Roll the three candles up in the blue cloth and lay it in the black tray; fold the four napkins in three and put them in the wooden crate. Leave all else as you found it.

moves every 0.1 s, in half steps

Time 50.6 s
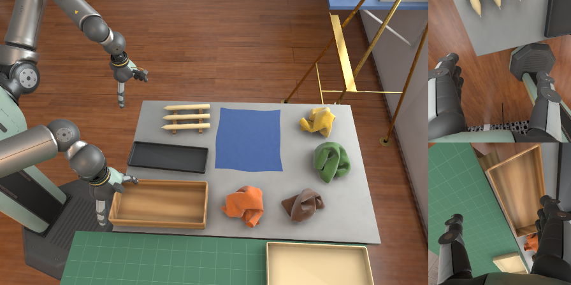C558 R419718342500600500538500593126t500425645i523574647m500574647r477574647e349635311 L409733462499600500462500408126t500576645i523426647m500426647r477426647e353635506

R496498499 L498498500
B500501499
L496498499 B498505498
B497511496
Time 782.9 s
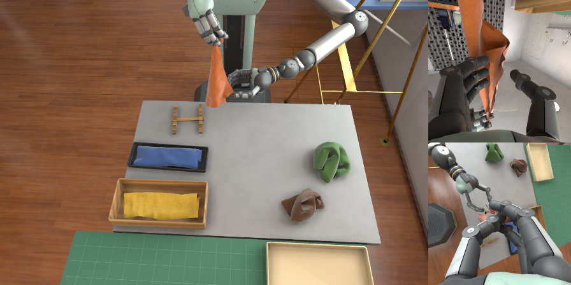C558 R497665451544580459475467409000t500502642i523493643m500515649r477496643e420637532 L510719449408500461539500408036t500527644i523474646m500474646r477474646e636711525

Lt500496500i500504500m500505500r500504500
hold
L498498500t500496500i500504500m500505500r500504500
L498498498t500496500i500504500m500505500r500504500
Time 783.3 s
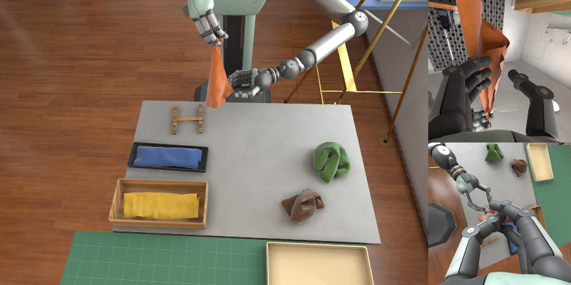C558 R497665451544580459475467409000t500502642i523493643m500515649r477496643e420637532 L510719449408500461539500408028t500524644i523478646m500478646r477478646e636711525

L498498498t500496500i500504500m500505500r500504500
L496498498t500496500i500504500m500505500r500504500
L494498500t500496500i500504500m500505500r500504500
L494498500t500496500i500504500m500505500r500504500
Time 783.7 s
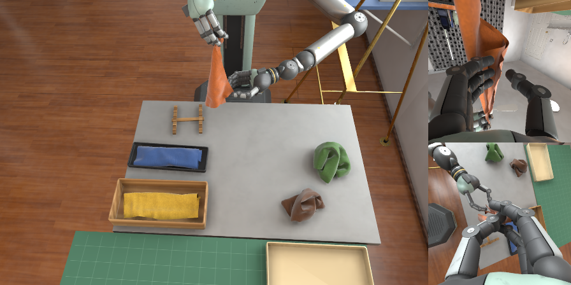C558 R497665451544580459475467409000t500502642i523493643m500515649r477496643e420637532 L509718448408500461539500408017t500519644i523483646m500485647r477483646e635711524

Lt500496500i500504500m500505500r500504500
Lt500496500i500504500m500505500r500504500
Lt500496500i500504500m500505500r500504500
Li500504500m500505500r500504500
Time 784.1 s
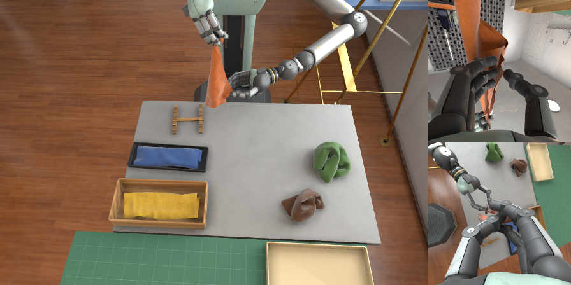C558 R497665451544580459475467409000t500502642i523493643m500515649r477496643e420637532 L508718448408500461539500408007t500515644i523488646m500490647r477488646e635711524

Lt500496500i500504500m500505500r500505500
Lt500496501i500504500m500505500r500505500
Li500505500r500505500
Lt500496500i500505500m500505500r500505500
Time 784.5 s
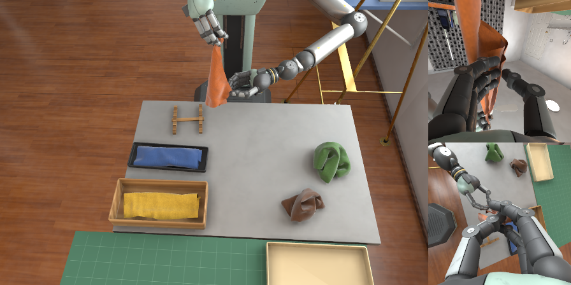C558 R497665451544580459475467409000t500502642i523493643m500515649r477496643e420637532 L508718448408500461539500408000t500511645i523492647m500494647r477493647e635711524

Lt500495500i500505500m500506500r500505500
L498498502t500494500i500505500r500505500
Lt500493499i500505500r500505500
Lt500493497i500502499m500507497r500502499
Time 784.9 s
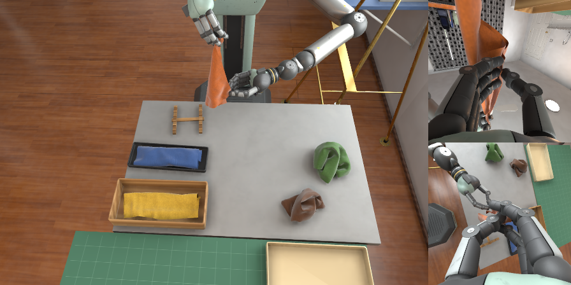C558 R497665451544580459475467409000t500502642i523493643m500515649r477496643e420637532 L508718448408500461539500408000t500510647i523498647m500495649r477499647e635711524

Lt500487494i500505498m500510495r500505498
Lt500481490i500507496m500513493r500507496
Lt500481490i500507497m500514493r500507497
hold
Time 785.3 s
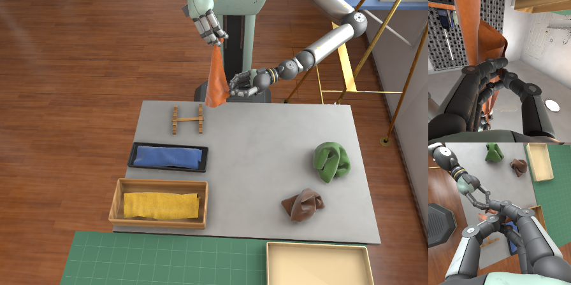C558 R497665451544580459475467409000t500502642i523493643m500515649r477496643e420637532 L508718448408500461539500408000t500506644i523505643m500491649r477505644e635711524

hold
Lt500486493
hold
hold
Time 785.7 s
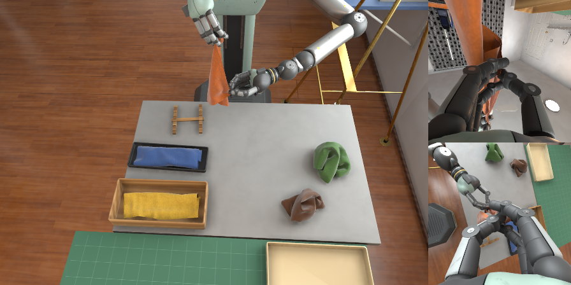C558 R497665451544580459475467409000t500502642i523493643m500515649r477496643e420637532 L508718448408500461539500408000t500505644i523506643m500491649r477506643e635711524

hold
hold
hold
hold
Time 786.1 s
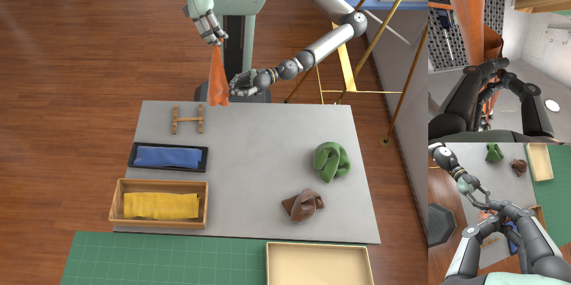C558 R497665451544580459475467409000t500502642i523493643m500515649r477496643e420637532 L508718448408500461539500408000t500504644i523506643m500491649r477506643e635711524

hold
hold
hold
hold
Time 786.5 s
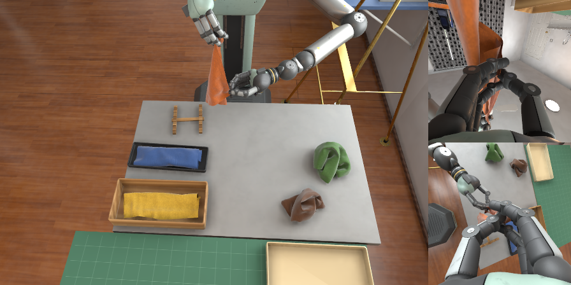C558 R497665451544580459475467409000t500502642i523493643m500515649r477496643e420637532 L508718448408500461539500408000t500504644i523506643m500491649r477506643e635711524

hold
hold
hold
hold
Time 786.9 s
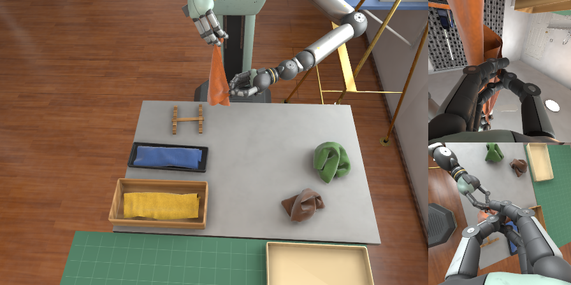C558 R497665451544580459475467409000t500502642i523493643m500515649r477496643e420637532 L508718448408500461539500408000t500504644i523506643m500491649r477506643e635711524

hold
hold
hold
hold
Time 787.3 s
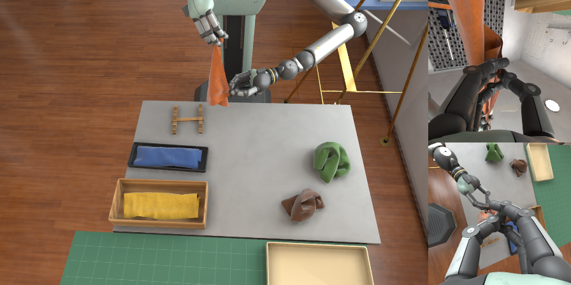C558 R497665451544580459475467409000t500502642i523493643m500515649r477496643e420637532 L508718448408500461539500408000t500504644i523506643m500491649r477506643e635711524

hold
hold
hold
hold
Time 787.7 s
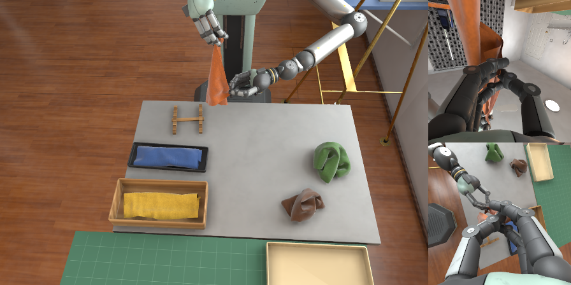C558 R497665451544580459475467409000t500502642i523493643m500515649r477496643e420637532 L508718448408500461539500408000t500504644i523506643m500491649r477506643e635711524

hold
hold
hold
hold
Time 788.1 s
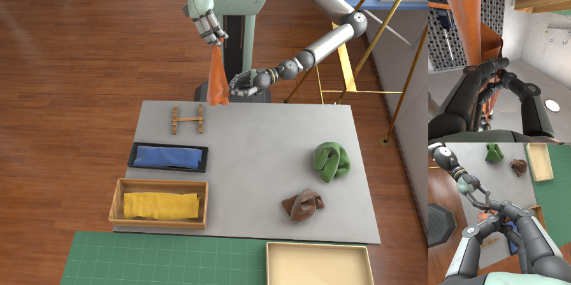C558 R497665451544580459475467409000t500502642i523493643m500515649r477496643e420637532 L508718448408500461539500408000t500504644i523506643m500491649r477506643e635711524

hold
hold
hold
hold
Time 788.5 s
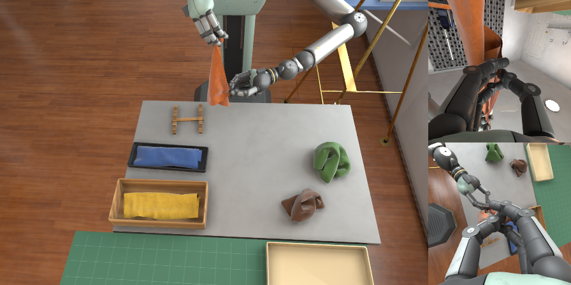C558 R497665451544580459475467409000t500502642i523493643m500515649r477496643e420637532 L508718448408500461539500408000t500504644i523506643m500491649r477506643e635711524

hold
hold
hold
hold
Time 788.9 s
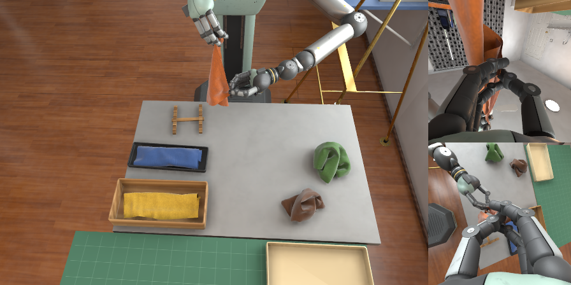C558 R497665451544580459475467409000t500502642i523493643m500515649r477496643e420637532 L508718448408500461539500408000t500504644i523506643m500491649r477506643e635711524

hold
hold
hold
hold
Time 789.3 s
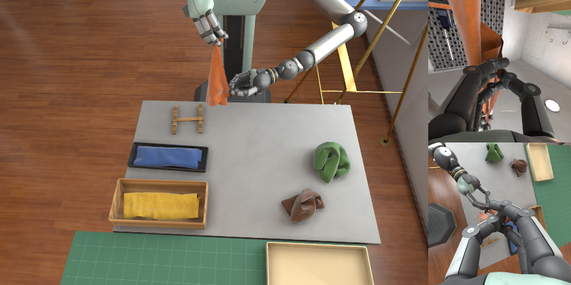C558 R497665451544580459475467409000t500502642i523493643m500515649r477496643e420637532 L508718448408500461539500408000t500504644i523506643m500491649r477506643e635711524

hold
hold
hold
hold
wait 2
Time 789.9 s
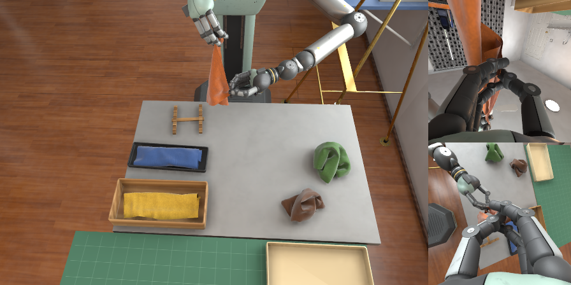C558 R497665451544580459475467409000t500502642i523493643m500515649r477496643e420637532 L508718448408500461539500408000t500504644i523506643m500491649r477506643e635711524

hold
hold
hold
hold
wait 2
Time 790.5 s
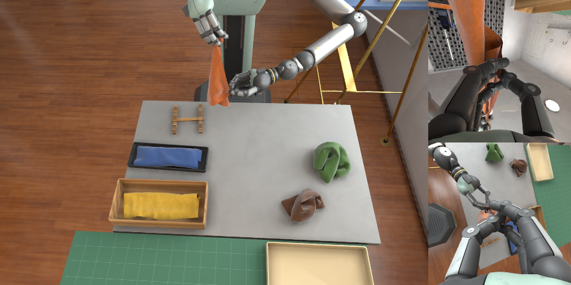C558 R497665451544580459475467409000t500502642i523493643m500515649r477496643e420637532 L508718448408500461539500408000t500504644i523506643m500491649r477506643e635711524

R498500504498496504500 L504498504500500498500
R496500506494490506500 L508496503500500496500
R497502508493484508500 L512494505498500494500
R495502508491480511500 L514494507497500490500
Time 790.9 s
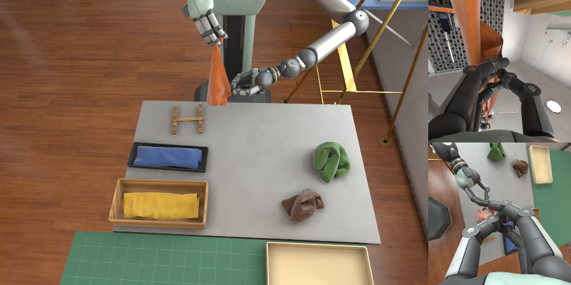C558 R497666452544581460485462408000t500502642i523493643m500515649r477496643e419636532 L510718448408503461539498408000t500504644i523506643m500491649r477506643e636709524

R493504508489478513500e497490510 L516494507499502488500
R493504510487476515500e497482516 L518492507499502488500m500518493
R493504510485474515500e497486514 L521492509499502488500
R495504508487474515500 L521492509499502488500
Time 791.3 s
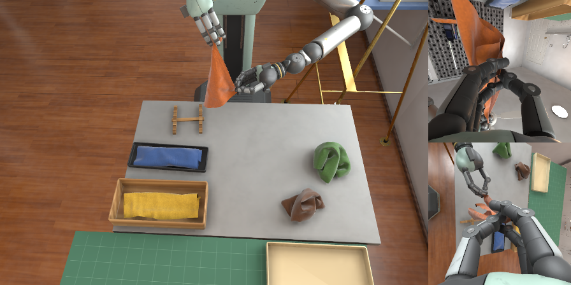C558 R495667454542581460507453412000t500502642i523493643m500515649r477496643e418634535 L515717450408511462538494407000t500504644i523506643m500491650r477506643e639705526

R493508508487472515500 L520494507499502488500
R495506508487472515500 L518492507499502488500
R493506508487474515500 L519490509499502488500
R495506510487474515500 L519488509499502488500
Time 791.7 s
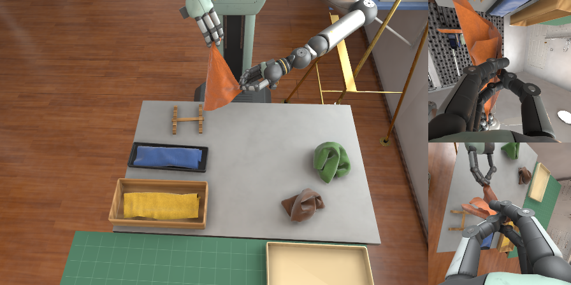C558 R494669455541582460530447421000t500502642i523493643m500515649r477496643e417633537 L519716451409519463535490407000t500504644i523506643m500491650r477506643e642700528

R495506510487474515500 L519492509499502488500
R495506508489474515500 L516492507499502488500
R495506508489472515500 L516490507499504486500
R497506508487472515500 L517490509499502486500
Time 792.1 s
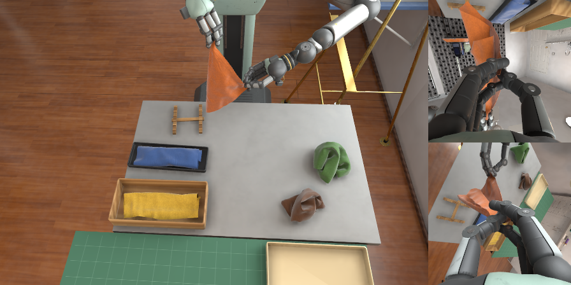C558 R493670456540583461551445434000t500502642i523493643m500515649r477496643e416632538 L523715452410527465532486406000t500504644i523506643m500491650r477506643e644696530

R497506508487474515500e503492508 L519490509499502488500
R495506508489474515500e505490508 L517490509499502488500
R497508508489472515500 L516488507499502488500
R496508506489472515500 L516490507499502488500
